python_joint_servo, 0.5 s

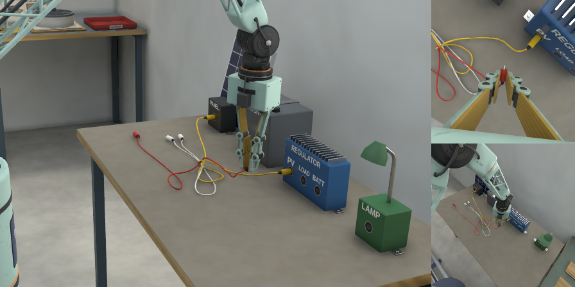R joints -4 44 106 2 30 -29, 779 60 891, -1 1 -100, 53 -85 -2, 14. Torso joints 148. Camera -2 -1384 1552, 40 85 -35, 91 -41 3
arm.servo_j([-0.074, 0.762, 1.859, 0.030, 0.528, -0.507])
arm.gripper.move(0.014)
torso.move(0.148)

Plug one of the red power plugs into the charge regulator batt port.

arm.servo_j([0.046, 0.802, 1.769, -0.005, 0.569, -0.203])
arm.gripper.move(0.000)
